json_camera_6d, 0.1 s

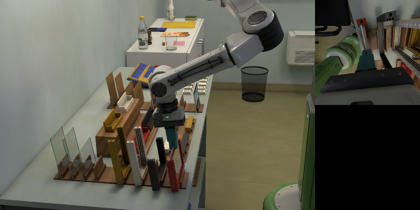R 52 128 1433, 15 93 34, -97 8 22, 2. Base. Camera 778, -3 -93 -37
{"arm": {"position": [0.052, 0.128, 1.433], "rotation": [-0.174, 0.363, -0.915, -0.973, 0.082, 0.218], "gripper": 0.002}, "base": [0.000, 0.000, 0.000]}

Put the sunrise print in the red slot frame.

{"arm": {"position": [0.052, 0.128, 1.433], "rotation": [-0.174, 0.363, -0.915, -0.973, 0.082, 0.218], "gripper": 0.020}, "base": [0.000, 0.000, 0.000]}
